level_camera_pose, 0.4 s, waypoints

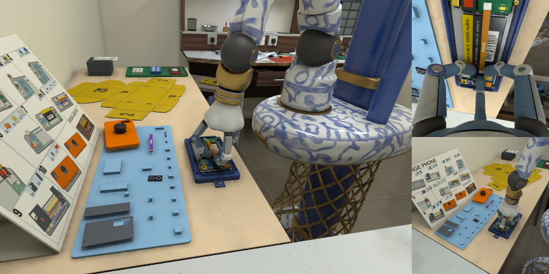R 38 338 522, -13 99 -3, 96 12 -24, 15, tips 0 -17 133, 13 8 131, -12 7 132. Base. Camera 360, 2 47 88, 100 -5 0
R509585380487599497596512476015t500500500i500500500m500500500 B500500500

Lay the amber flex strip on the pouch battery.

R509584381487599497596512476019t500502500i504501502m499500501
